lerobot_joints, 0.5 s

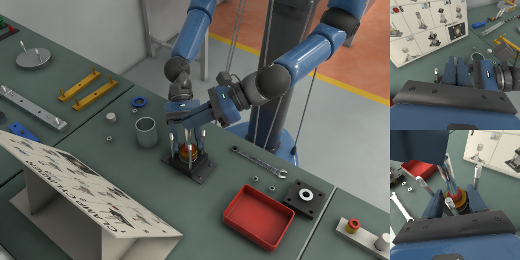R joints -19 1 77 55 -29 116, 545 37 922, 63 63 -46, 71 -70 0, 52. L joints -6 -5 101 47 -49 125, 544 41 1018, 63 -63 -45, -71 -71 -1, 7. Torso joints 826. Base. Camera 977 389 1599, -54 -41 -74, -59 80 -1
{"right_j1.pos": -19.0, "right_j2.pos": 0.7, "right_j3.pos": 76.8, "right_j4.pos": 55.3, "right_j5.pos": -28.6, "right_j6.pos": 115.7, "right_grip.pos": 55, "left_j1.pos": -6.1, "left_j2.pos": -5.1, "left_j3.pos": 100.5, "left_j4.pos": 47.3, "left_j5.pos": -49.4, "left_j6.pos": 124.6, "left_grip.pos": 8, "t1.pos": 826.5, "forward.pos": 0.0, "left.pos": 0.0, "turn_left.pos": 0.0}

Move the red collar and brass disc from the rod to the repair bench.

{"right_j1.pos": -18.9, "right_j2.pos": 0.7, "right_j3.pos": 76.9, "right_j4.pos": 55.2, "right_j5.pos": -28.8, "right_j6.pos": 115.8, "right_grip.pos": 40, "left_j1.pos": -6.1, "left_j2.pos": -5.1, "left_j3.pos": 100.6, "left_j4.pos": 47.1, "left_j5.pos": -49.4, "left_j6.pos": 124.6, "left_grip.pos": 0, "t1.pos": 826.5, "forward.pos": -0.1, "left.pos": 0.1, "turn_left.pos": 0.0}
